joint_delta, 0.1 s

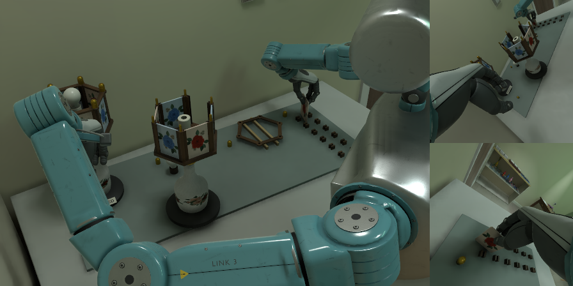R joints 73 47 -74 41 50 -103 131, 461 -596 85, -5 -5 -100, -74 -67 7, 0, tips 15 40 124, 24 54 125, 6 54 125. L joints 84 36 -40 76 84 -93 -26, 579 220 355, 0 0 -100, -50 87 0, 34, tips 15 -22 124, 24 -71 125, 7 -71 125. Torso joints 296. Base. Camera 2 682 927, 43 -67 -60, -86 -51 -5

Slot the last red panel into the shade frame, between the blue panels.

Rt501511496i499494498m500495497 L500500500500500500500499t500500500i500501500m500500500 B500500500
